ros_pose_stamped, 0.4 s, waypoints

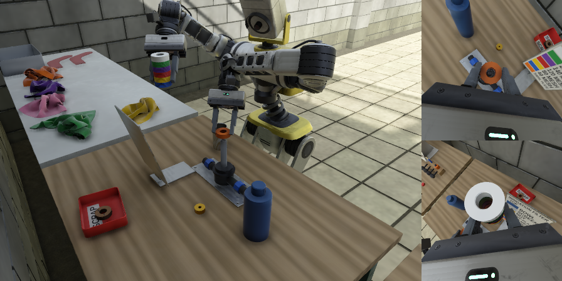R 539 72 372, 50 50 -71, 71 -70 0, 46. L 404 166 197, 49 37 -79, 60 -80 0, 44. Base. Camera 929 794 644, -52 -69 -51, -79 62 -3
right_pose: {position: {x: 0.5390, y: 0.0717, z: 0.3716}, orientation: {x: -0.853, y: -0.356, z: -0.352, w: 0.146}}
right_gripper: {position: 0.0464}
left_pose: {position: {x: 0.4045, y: 0.1665, z: 0.1974}, orientation: {x: -0.896, y: -0.301, z: -0.310, w: 0.103}}
left_gripper: {position: 0.0439}
base: {forward: 0.0000, left: 0.0000, turn_left: 0.000}

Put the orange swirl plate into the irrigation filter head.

right_pose: {position: {x: 0.5390, y: 0.0715, z: 0.3719}, orientation: {x: -0.853, y: -0.356, z: -0.352, w: 0.146}}
right_gripper: {position: 0.0364}
left_pose: {position: {x: 0.4039, y: 0.1672, z: 0.1365}, orientation: {x: -0.896, y: -0.301, z: -0.310, w: 0.103}}
left_gripper: {position: 0.0339}
base: {forward: -0.0002, left: 0.0000, turn_left: 0.000}
